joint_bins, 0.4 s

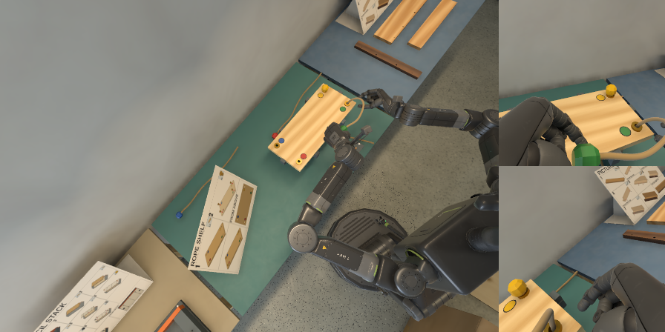R joints 61 49 -61 108 23 -61 129, 610 -189 1060, 59 59 -54, 69 -72 -3, 18, tips 15 24 124, 15 71 125, 7 43 73, -10 40 66, -22 40 58. L joints 96 36 -81 107 60 -61 103, 530 6 1151, 12 -63 -77, -98 -17 -1, 13, tips 14 -27 124, 15 -65 125, 7 -45 62, -10 -43 56, -22 -42 51. Torso joints 329. Base. Camera 274 475 2162, 33 -8 -94, -56 -82 -13

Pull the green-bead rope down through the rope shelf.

65 130 152 128 39 180 196 46 128 128 128 128 128 128 128 129 129 128 128 128 128 127 129 128 128 128 128 128 128 128 1 128 128 128 128 128 128 128 128 128 128 128 128 128 128 128 128 128 128 128
